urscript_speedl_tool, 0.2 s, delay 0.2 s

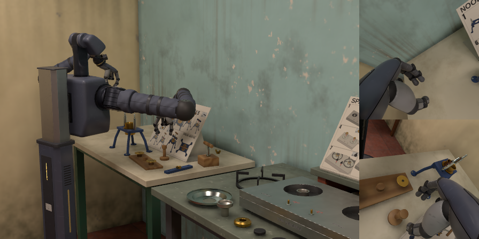R -83 578 2644, 0 100 0, -87 0 49, 59, tips 15 10 124, 24 84 126, 6 84 125, -9 40 66, -21 39 60. L -392 388 3050, 0 100 0, -79 0 -62, 31, tips 15 -24 124, 24 -70 126, 6 -70 125, -10 -40 66, -21 -39 59. Base. Camera 1482, 0 19 98, 100 1 0

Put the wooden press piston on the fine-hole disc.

speedl(in_tool([0.000, 0.001, 0.121, 0.00, 0.00, 0.00]), a=5) # right
rq_move(132) # right
set_thumb([0.000, 0.006, 0.000]) # right
set_index([0.000, 0.000, 0.000]) # right
set_middle([0.000, -0.011, 0.000]) # right
set_ring([0.000, 0.000, 0.000]) # right
set_little([0.000, 0.000, 0.000]) # right
speedl(in_tool([0.000, 0.000, 0.000, 0.00, 0.00, 0.00]), a=5) # left
rq_move(175) # left
set_thumb([0.000, 0.000, 0.000]) # left
set_index([0.000, 0.000, 0.000]) # left
set_middle([0.000, 0.000, 0.000]) # left
set_ring([0.000, 0.000, 0.000]) # left
set_little([0.000, 0.000, 0.000]) # left
set_base([0.000, 0.000, 0.00])
